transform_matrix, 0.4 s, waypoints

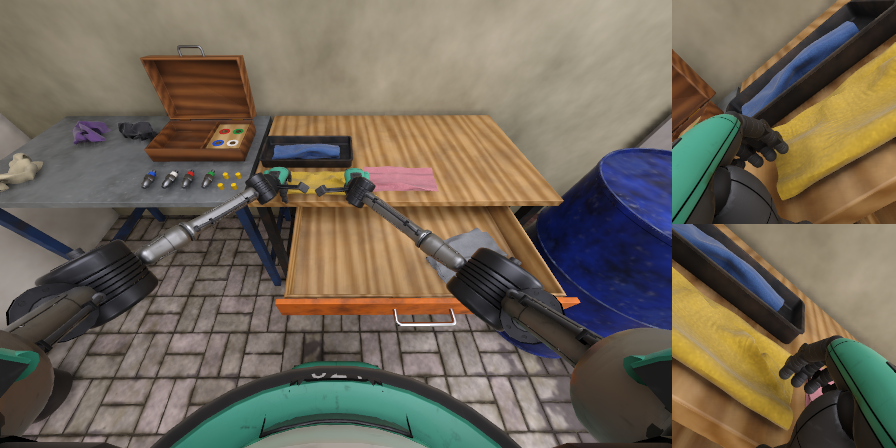R 672 -47 829, 33 -1 -94, 94 1 33, 66, tips 15 7 124, 21 88 125, 4 88 125, -13 88 122, -27 89 109. L 676 172 828, 31 0 -95, -95 1 -31, 68, tips 15 -7 125, 21 -90 126, 4 -90 125, -13 -91 122, -27 -91 108. Base. Head 0 49. Camera 101 1 1370, 62 0 -79, 0 -100 0
right matrix: -0.004 0.943 0.333 0.672 1.000 0.007 -0.009 -0.047 -0.011 0.333 -0.943 0.829; gripper: 0.066; thumb: 0.015 0.007 0.124; index: 0.021 0.088 0.125; middle: 0.004 0.088 0.125; ring: -0.013 0.088 0.122; little: -0.027 0.089 0.109
left matrix: -0.006 -0.952 0.306 0.676 -1.000 0.005 -0.002 0.172 0.000 -0.306 -0.952 0.828; gripper: 0.068; thumb: 0.015 -0.007 0.125; index: 0.021 -0.090 0.126; middle: 0.004 -0.090 0.125; ring: -0.013 -0.091 0.122; little: -0.027 -0.091 0.108
base: 0.000 0.000 0.000
head: 0.001 0.852

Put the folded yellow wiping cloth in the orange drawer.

right matrix: -0.005 0.958 0.287 0.676 1.000 0.008 -0.009 -0.046 -0.011 0.287 -0.958 0.811; gripper: 0.065; thumb: 0.015 0.006 0.124; index: 0.021 0.086 0.126; middle: 0.004 0.087 0.125; ring: -0.013 0.087 0.122
left matrix: -0.005 -0.965 0.261 0.680 -1.000 0.005 -0.003 0.172 0.001 -0.261 -0.965 0.810; gripper: 0.071; thumb: 0.015 -0.003 0.125; index: 0.021 -0.090 0.125; middle: 0.004 -0.089 0.125; ring: -0.013 -0.090 0.122
